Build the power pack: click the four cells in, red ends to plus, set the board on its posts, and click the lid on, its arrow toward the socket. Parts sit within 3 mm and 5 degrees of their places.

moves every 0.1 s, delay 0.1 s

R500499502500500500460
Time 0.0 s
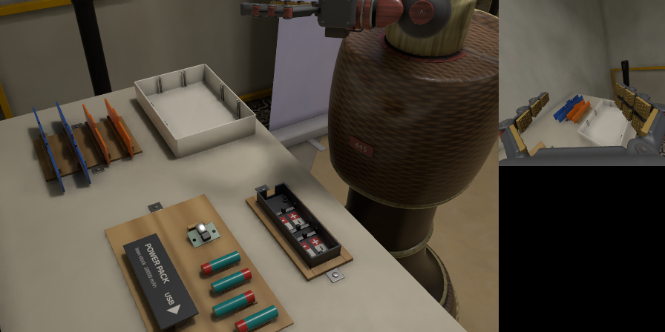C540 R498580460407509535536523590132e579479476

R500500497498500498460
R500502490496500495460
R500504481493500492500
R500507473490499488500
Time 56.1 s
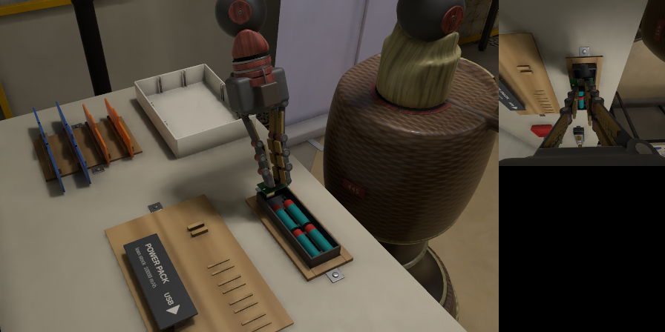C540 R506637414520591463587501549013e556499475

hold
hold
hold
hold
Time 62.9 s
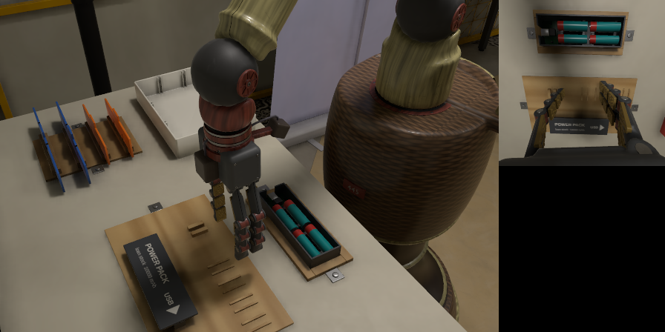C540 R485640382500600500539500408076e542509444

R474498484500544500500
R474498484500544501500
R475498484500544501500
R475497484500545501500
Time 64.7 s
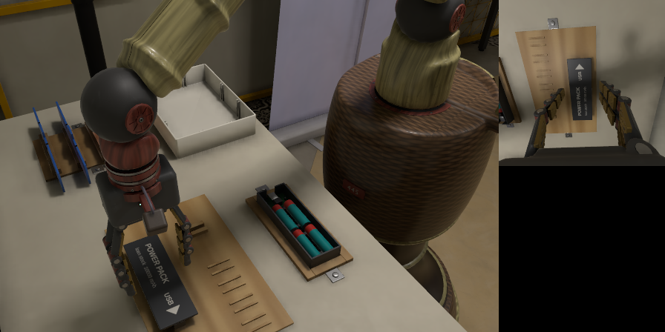C540 R460640364500600500412500453076e527524432

R503517502
R502517502
R501513502
R501508502
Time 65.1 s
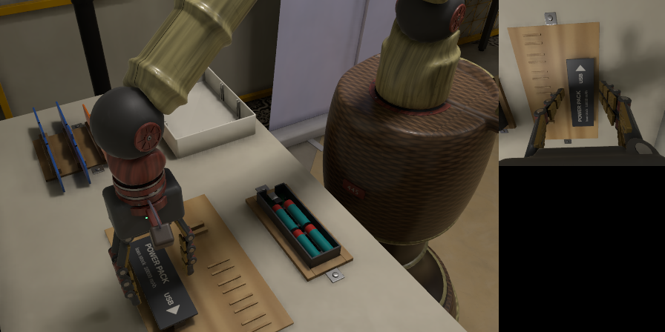C540 R461648365500600500412500452076e526527431

R500503502
hold
R500498501
hold
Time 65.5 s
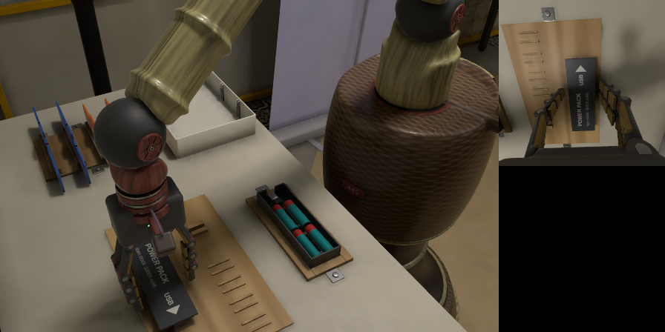C540 R461649365500600500412500452076e525527431

hold
hold
R500498501500500501473
hold
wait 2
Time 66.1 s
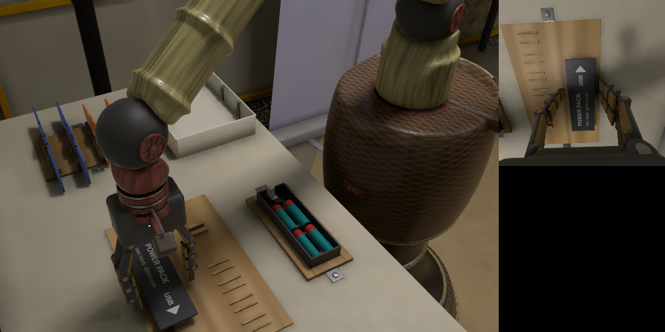C540 R461649365499600500412499452075e526527430

hold
hold
hold
hold
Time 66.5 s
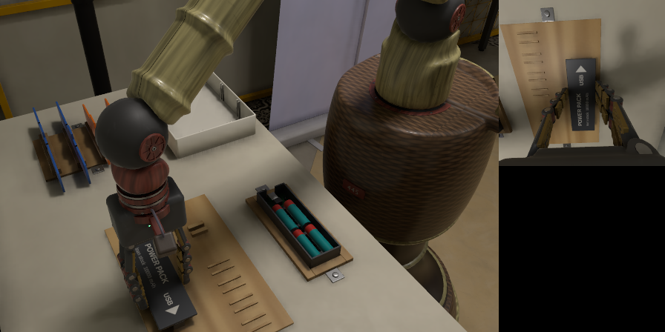C540 R461649365499600500412499452058e526527430

hold
hold
R500493502
R500484502
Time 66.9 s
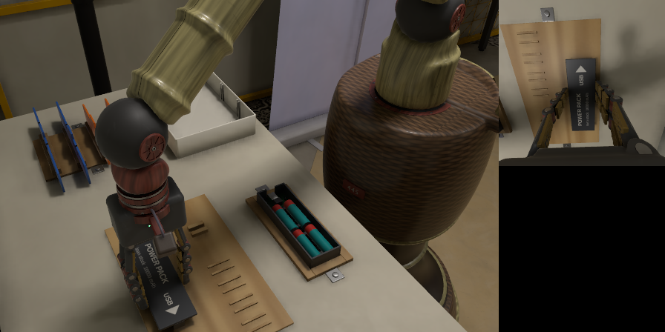C540 R461649365499600500412499452058e526527431

R504475504500493500500
R511471508500482499500
R518476513500471499500
R522488516500463499500
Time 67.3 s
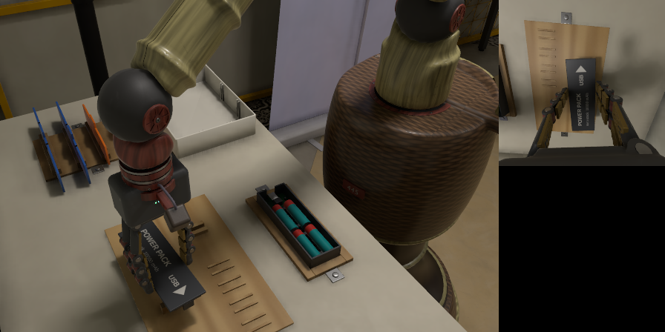C540 R465639368499600500427499432058e531519435

R525498518500458499500
R525501518500457499500
R525500518500457499500
R525499518500457499500
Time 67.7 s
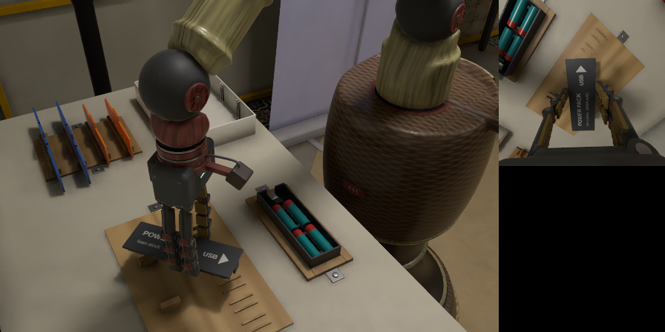C540 R476639375499600500482499402058e538513441

R526499519500457499500
R525499519500457499500
R525500518500457500500
R525500517500457500500
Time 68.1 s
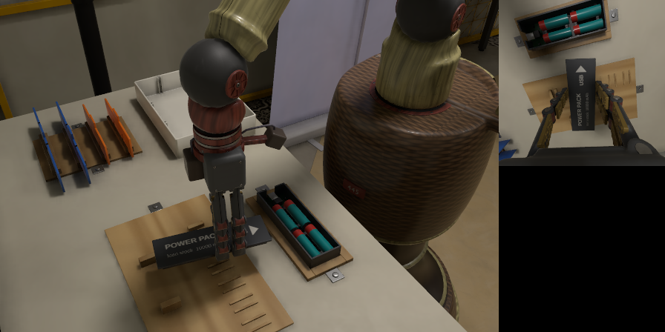C540 R487639383499600499546500411058e544507446

R526500518500456499500
R525499519500456499500
R525499518500457499500
R526500518500457499500
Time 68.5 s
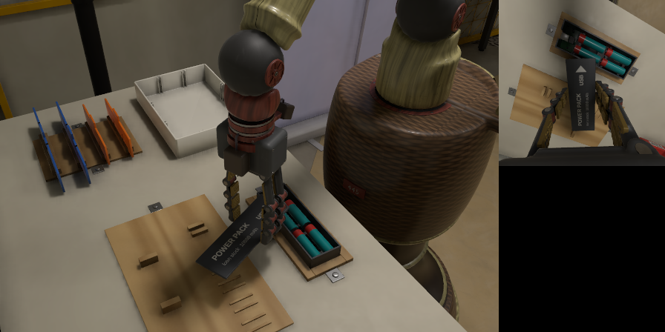C540 R500640391500600500594500466058e551503452

R525500518500457500500
R525499518500457500500
R523499517500460499500
R520500515500466499500
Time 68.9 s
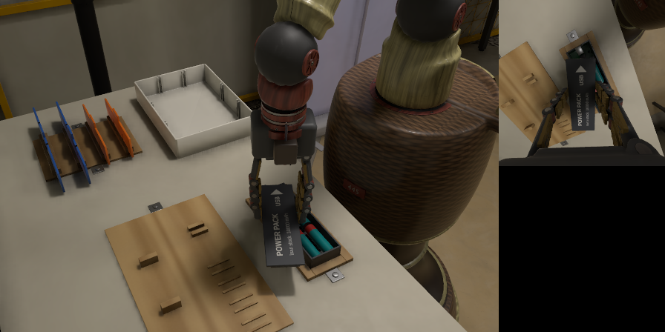C540 R510640398500600500596500527058e558499457

R515500511500474499500
R510499507499482499500
R506499505500490499500
hold
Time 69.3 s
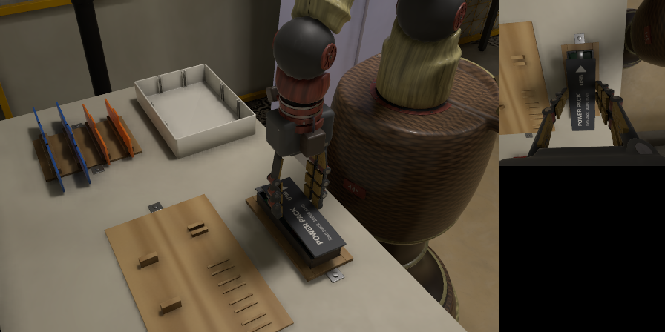C540 R514641401501600500587500549058e560498460

hold
hold
hold
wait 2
R499497503497500501500
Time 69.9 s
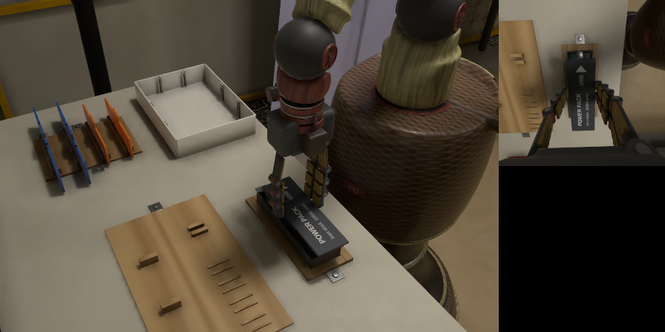C540 R514641401501600500588500548058e560498460

R498496506495500502500
R498496508495500502500
R498496507495500501500
R498496506495500501500
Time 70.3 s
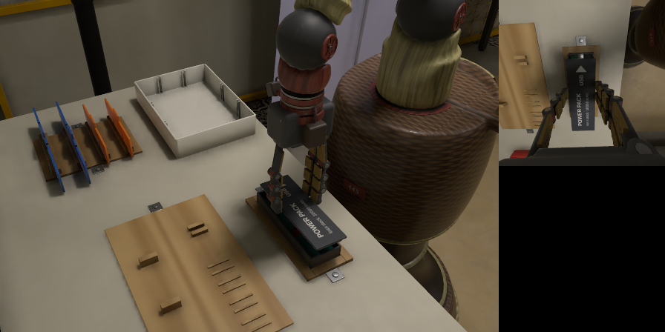C540 R513640403498600492587505548058e563497465

R498497506496500501500
R498500505497500501500
R499504504498500501500
R500505502
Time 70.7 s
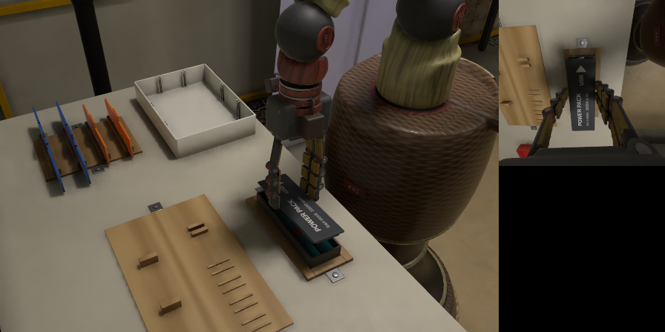C540 R512641405497599488587509548058e564496467

R500503501
R500502501
R500501501
R501500502
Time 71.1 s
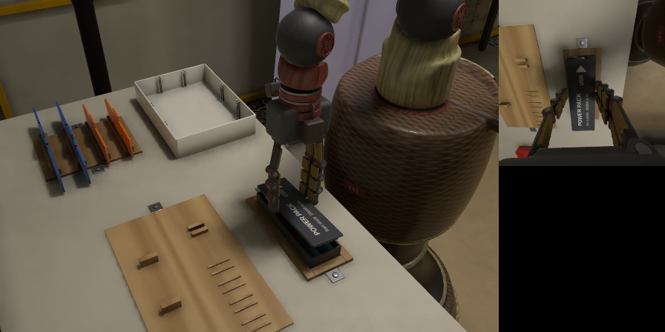C540 R512642405496599488587509548058e563497466

hold
R502498502
hold
R500499501
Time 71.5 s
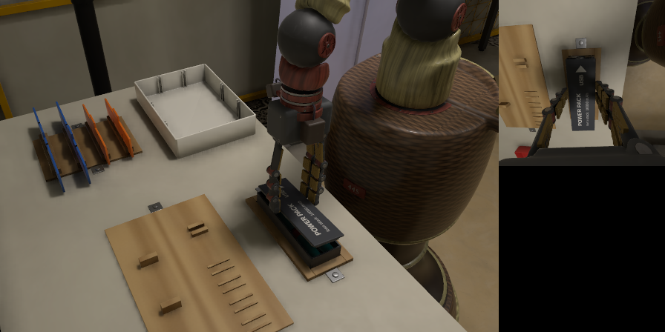C540 R513642405496599488587509548058e563497467

R498500500500500499500
R498501500
R499501500
R500501501
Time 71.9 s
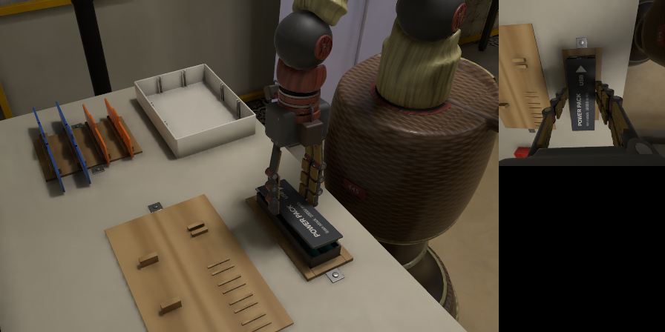C540 R512643405497599488587508548058e562497465

R500502501500499499500
R499501502501499498500
R498500502502500497500
R499500502504500497500
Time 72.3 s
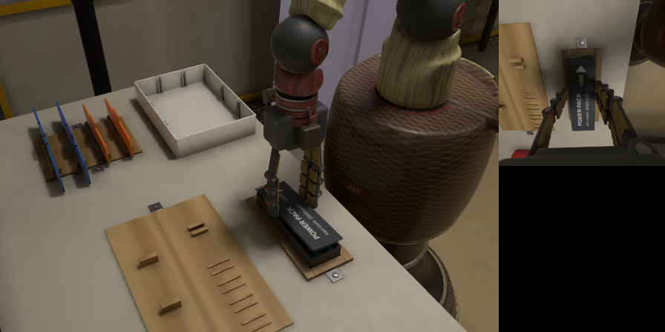C540 R512644405500599490587505548058e560498464

R500500501504499499500
R500500501504500501500
R500500501503500502500
R501501501503500502500
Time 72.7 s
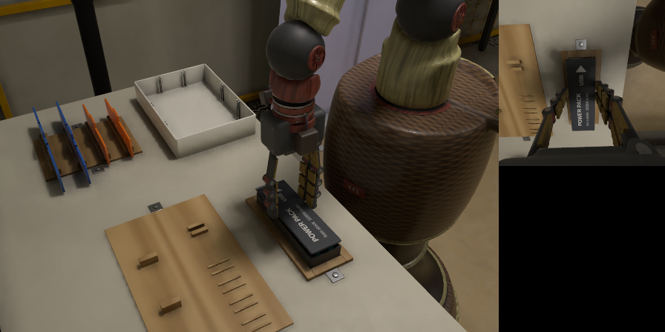C540 R512645405500600496587502549058e559499461

R501501500502500501500
hold
R500499501501500500500
hold
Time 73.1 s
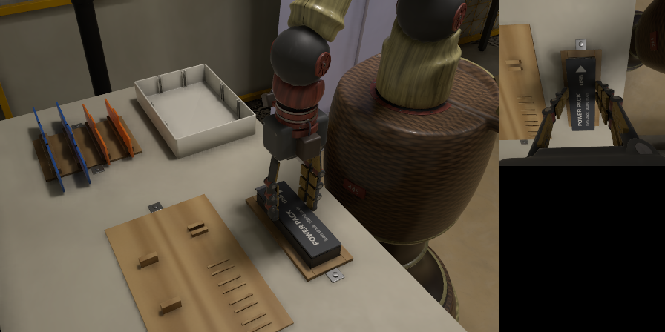C540 R512646404499600499587502549058e559499460

hold
hold
R500499501500500500510
R500499501500500500508
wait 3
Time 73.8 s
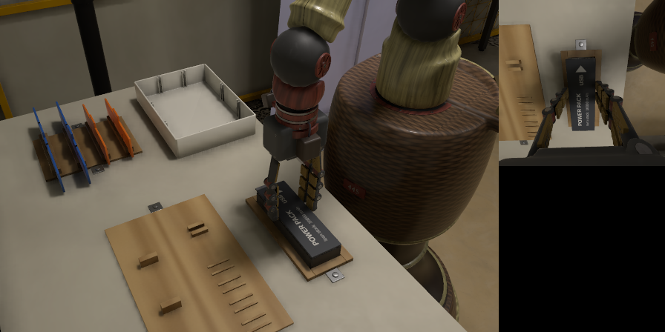C540 R512646404499600499587501549061e558500459

hold
R500496501
R500491501
R500489501
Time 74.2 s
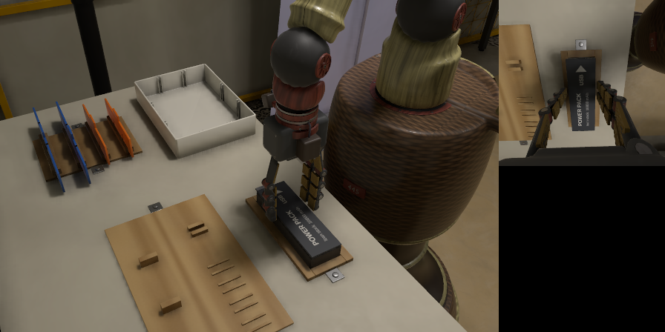C540 R512645404499600499587501549066e559499460

R500490501
R500493501
hold
hold
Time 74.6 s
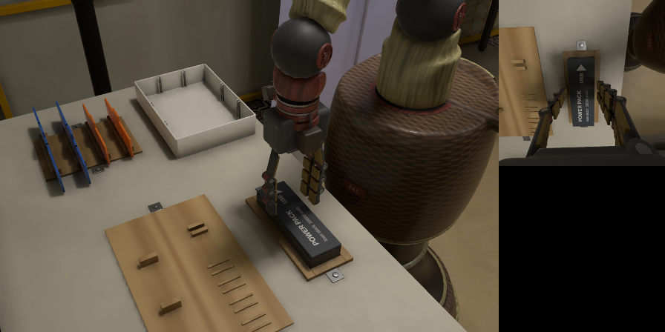C540 R512642404499600499587502549066e560498461

hold
R501499499500500500460
R503499497500500500460
R503499496500500500460
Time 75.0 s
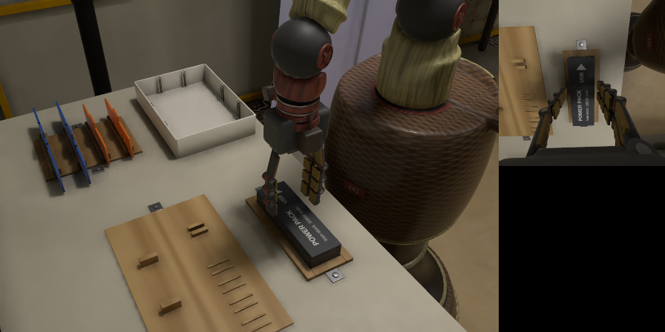C540 R513642403499600499587501549066e560498461

R503498496
R503498496500500499500
R503499496500500499460
R502499496500501499460
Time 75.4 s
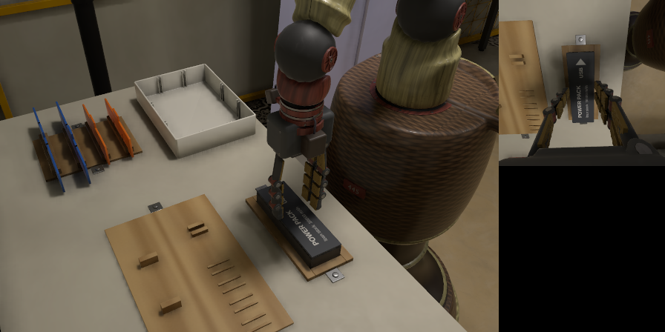C540 R514643401500600499587500549043e560499459

R502499497500501500460
R501499499500500500461
hold
R500498501
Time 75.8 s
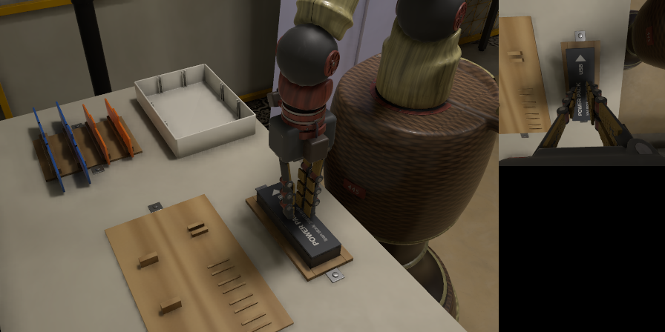C540 R515643400500600500587500548012e560499458

hold
hold
hold
R500503502
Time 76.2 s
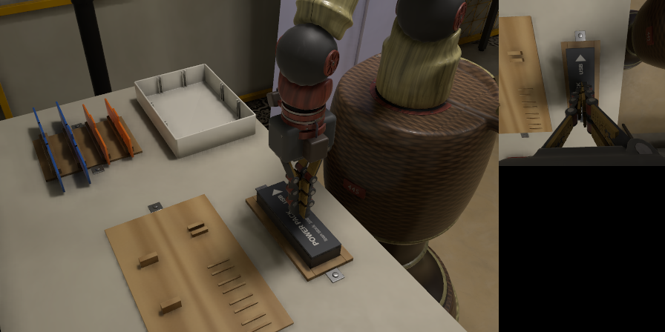C540 R515642400500600500588500548000e560499458

R500508502
R500511501
R500510501
R500511501
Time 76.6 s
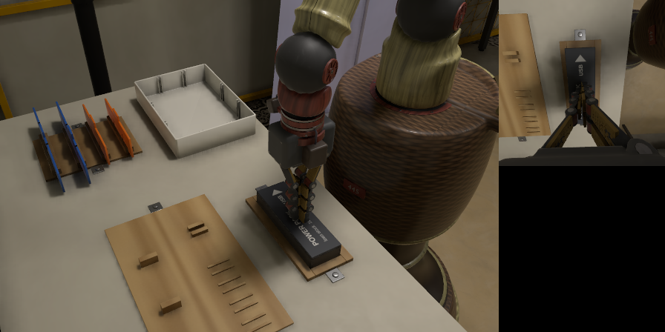C540 R514646400500600499588500548000e558500457

R500514501
R500515501
hold
hold
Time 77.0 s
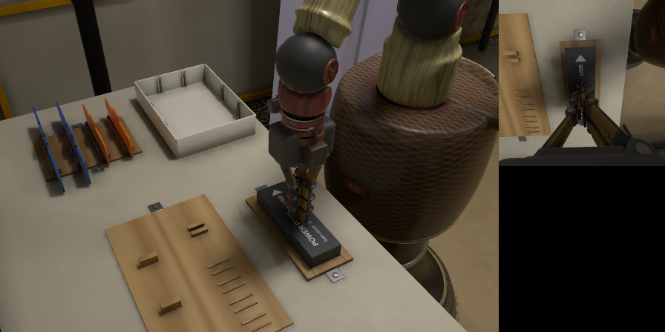C540 R514646400500600499588500548000e558501456

R500508501
R500502501
R500494501
R500487501
R501484503
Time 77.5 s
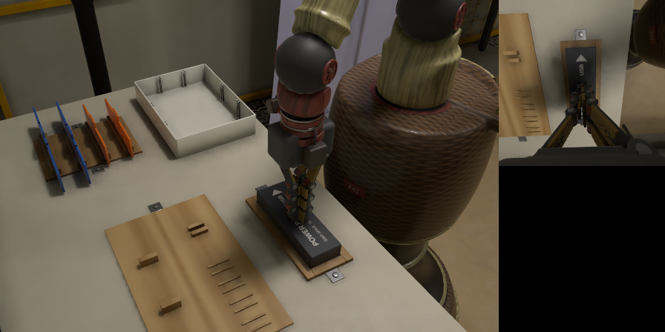C540 R514644399500600500588500548000e559500458

R502487503
R501493502
hold
hold
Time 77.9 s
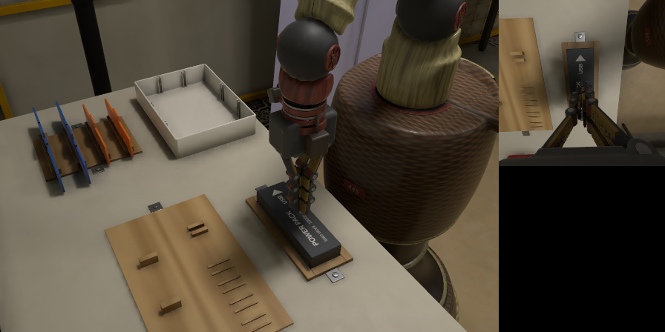C540 R515641400500600500587500548000e560498459

hold
R500488502499501500540
R500477502498502501540
R501468502494508504540
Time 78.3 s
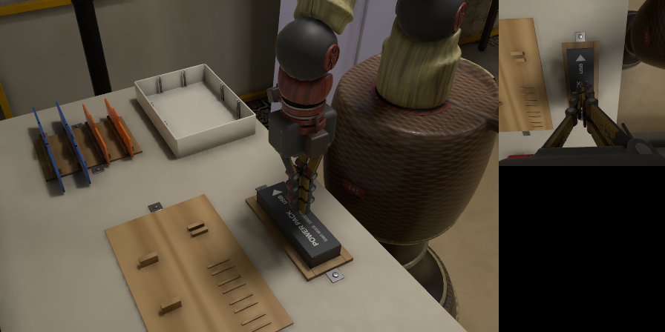C540 R514636400500600498588501547000e563496462

R502465504490514507540
R502465504487518508540
R502469504486519508540
R501475503487517507540
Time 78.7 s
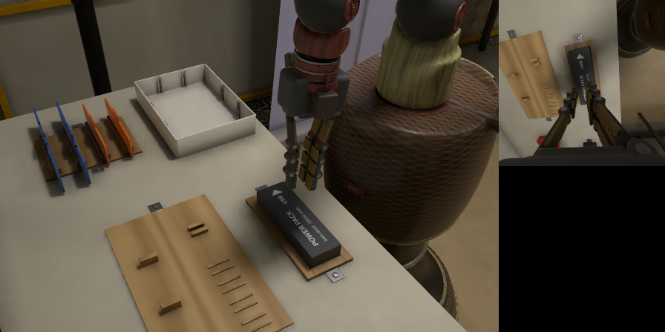C540 R515623401488598484595516526026e576491479

R501479502488514505540
R501485502491510503540
R501490502494506501540
R500494501497502500540
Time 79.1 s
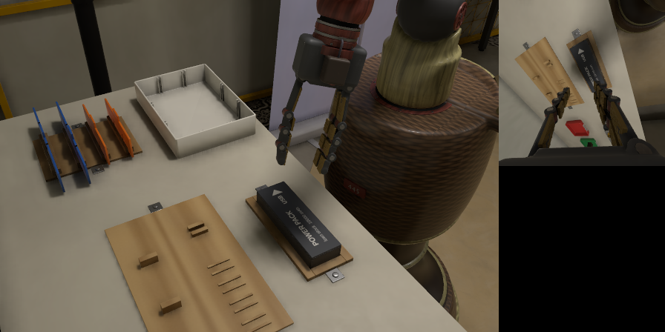C540 R516615401477593471597525504066e584490488

R500497501499500500540
R500499502500500500540
R500499502500500500540
R500498502500500500539
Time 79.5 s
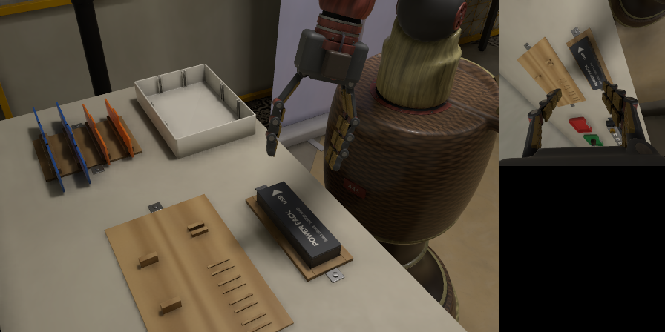C540 R516615401477593470597525503102e584490489

hold
R500499501
hold
hold
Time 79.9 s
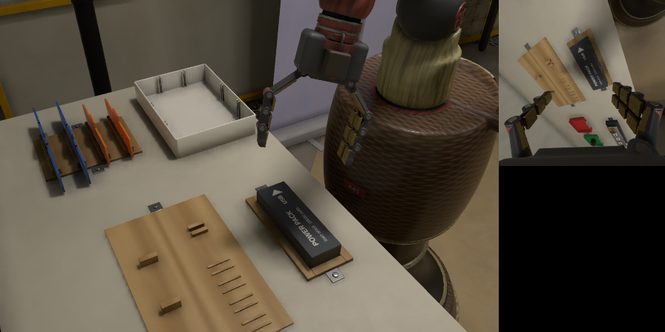C540 R516615401477593470597525503131e584490489

hold
hold
hold
hold
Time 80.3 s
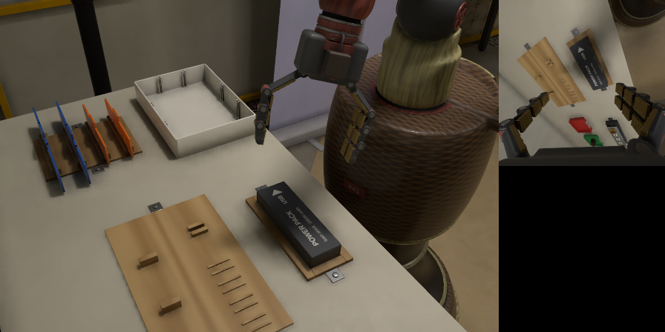C540 R516615401477593470597525503132e584490489

hold
hold
hold
hold
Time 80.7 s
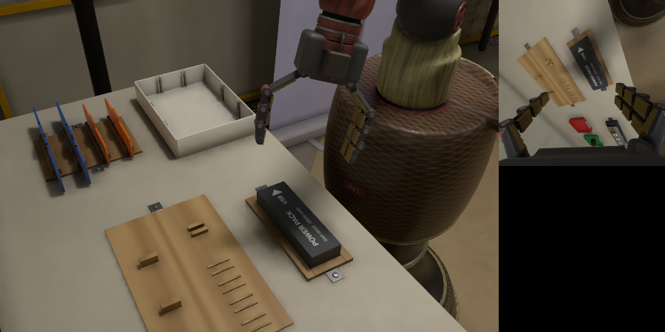C540 R516615401477593470597525503132e584490489

done
